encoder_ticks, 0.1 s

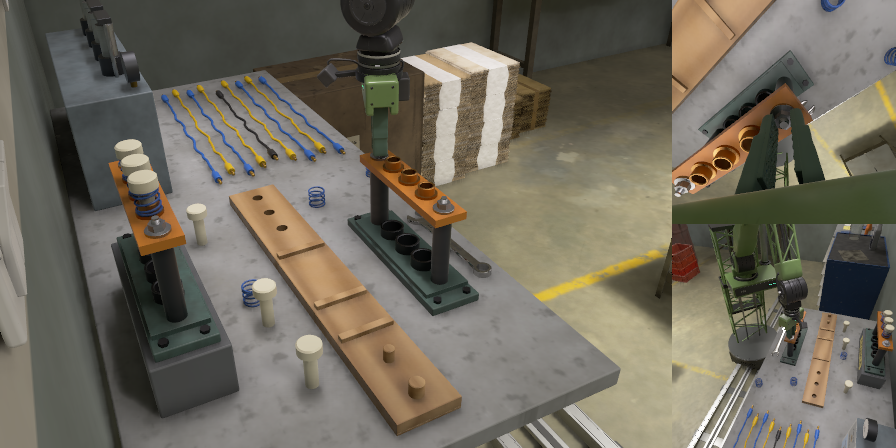R joints 1 34 117 0 29 156, 749 -16 150, 0 0 -100, 38 -93 0, 16. Torso joints 688. Base. Camera 467 866 600, 32 -78 -53, -93 -36 -4
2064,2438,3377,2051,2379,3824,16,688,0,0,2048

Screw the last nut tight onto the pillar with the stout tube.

2063,2438,3376,2051,2380,3909,31,688,0,0,2048
